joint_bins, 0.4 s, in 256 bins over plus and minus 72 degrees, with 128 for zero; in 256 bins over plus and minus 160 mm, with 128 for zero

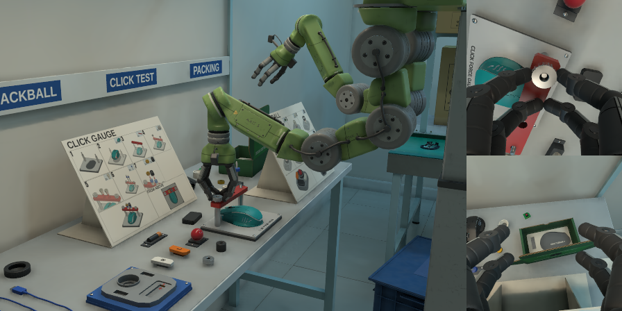R joints 22 -1 76 69 57 -129 126, 603 -351 365, 67 -6 -74, -9 -100 0, 74, tips 18 -45 146, 18 45 147, -18 45 147, -18 -45 147. L joints 1 -12 64 62 62 -150 -100, 493 202 100, 0 0 -100, 95 32 0, 22, tips 19 19 147, 18 -20 147, -18 -8 143, -18 7 143. Torso joints 719. Base. Camera -142 1380 562, 43 -86 -25, -89 -45 1

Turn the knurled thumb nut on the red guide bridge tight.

128 128 128 128 128 128 128 151 128 128 128 128 128 128 128 128 128 128 128 128 129 127 119 143 140 114 50 15 128 128 128 128 127 129 128 127 129 128 128 128 128 128 128 128
